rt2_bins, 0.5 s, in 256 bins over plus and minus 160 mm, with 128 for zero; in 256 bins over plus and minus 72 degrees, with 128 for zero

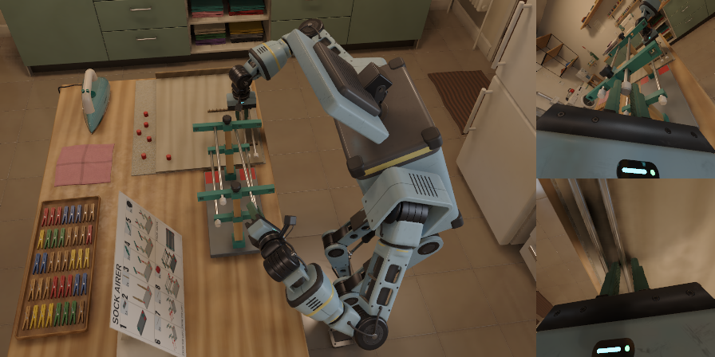R 426 -491 24, 0 1 -100, 100 3 0, 21. L 446 149 271, 24 -96 -12, -58 -4 -82, 17. Base. Camera 532 995 1384, -9 -65 -76, -99 12 2

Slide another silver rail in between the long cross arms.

0 128 128 128 128 128 128 207 131 125 127 128 128 123 255 128 128 128
